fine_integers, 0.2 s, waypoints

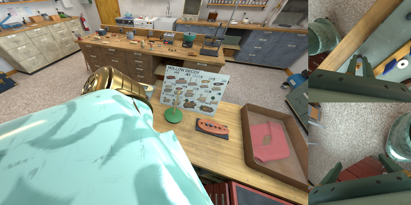R 16 -340 735, -37 -26 -89, 9 94 -31, 110. L -51 515 890, 0 0 -100, 14 99 0, 17. Base. Head 69 48. Camera 61 74 1484, 24 62 -75, 93 -36 0
1565,-34021,73452,-2129,-27399,4189,11000,-5127,51511,89040,-2218,-31308,67,1750,0,0,0,12070,8454

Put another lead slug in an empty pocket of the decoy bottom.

1564,-34030,73448,-2128,-27397,4184,11000,-2869,50440,91711,-3445,-31196,66,0,0,-15,-4,12064,8456
